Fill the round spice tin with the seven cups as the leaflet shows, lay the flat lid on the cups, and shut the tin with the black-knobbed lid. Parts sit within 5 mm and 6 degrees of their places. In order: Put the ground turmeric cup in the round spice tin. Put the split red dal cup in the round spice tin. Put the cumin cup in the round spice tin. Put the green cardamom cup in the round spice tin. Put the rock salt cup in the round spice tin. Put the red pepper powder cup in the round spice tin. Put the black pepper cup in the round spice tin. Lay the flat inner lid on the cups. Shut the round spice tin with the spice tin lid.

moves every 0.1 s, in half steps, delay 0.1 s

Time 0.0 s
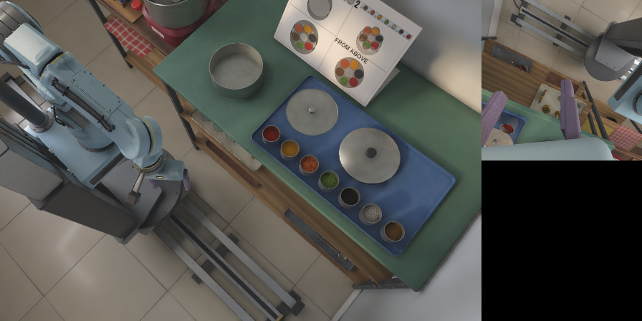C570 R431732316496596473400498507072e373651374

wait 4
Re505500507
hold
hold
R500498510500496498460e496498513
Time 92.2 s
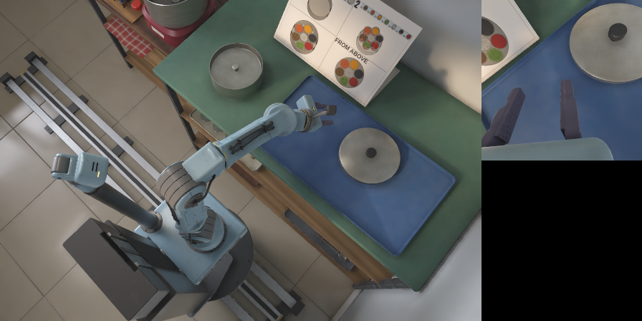C570 R553765372580557520524500403048e449720312

R588502428500526498500
R581510433500522498500
R575520438500520498500e562512482
R561526448500518498500
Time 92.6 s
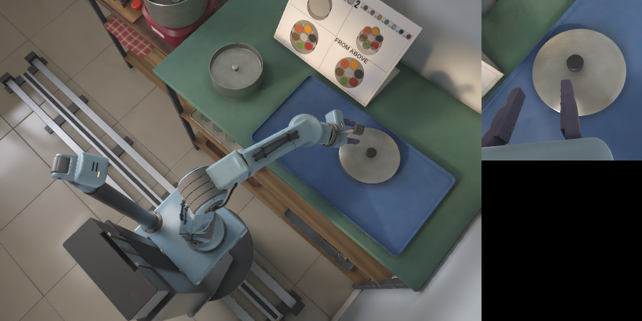C570 R572766357582556505506500400048e462721309

R548528458500514500500
R531522475500510500500
R520516485
R509508493500502498500
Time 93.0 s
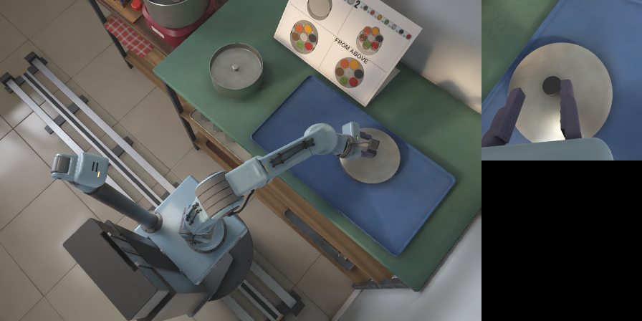C570 R581771349583556497496500400048e472724307

hold
hold
R504506501
R509514503
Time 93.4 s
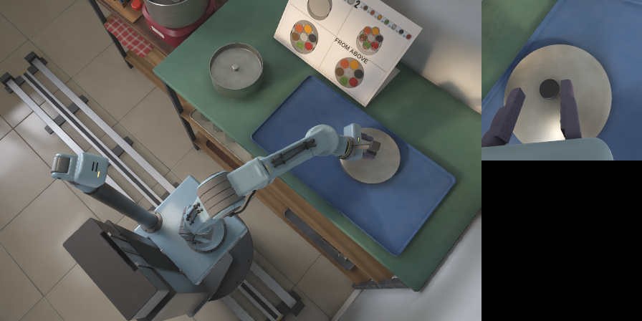C570 R582772348583556496496500400048e473724307

R515528504
R515536506
R511538508
R505532509
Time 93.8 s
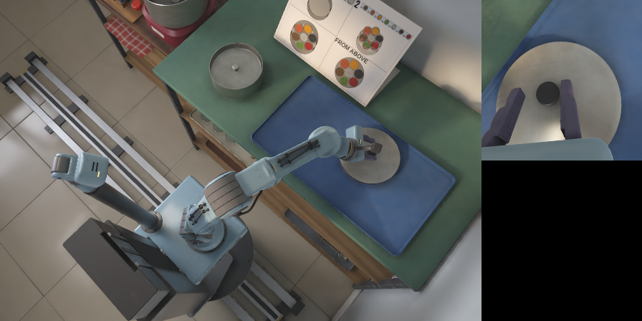C570 R585778349583556496496500400048e477725307

R503524508
R501514504
R500508502
hold
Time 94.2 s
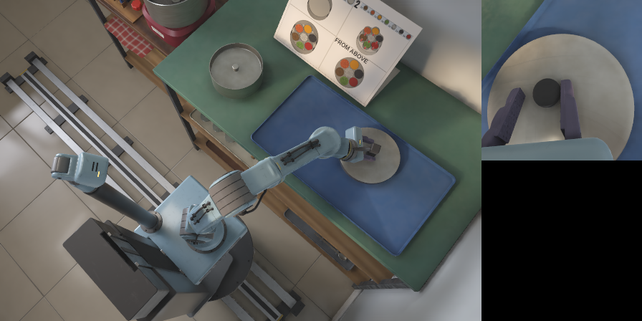C570 R585783351583556497496500400048e480726308

hold
R500500498500500500460
R500500498500500500460
R500500500500500500460
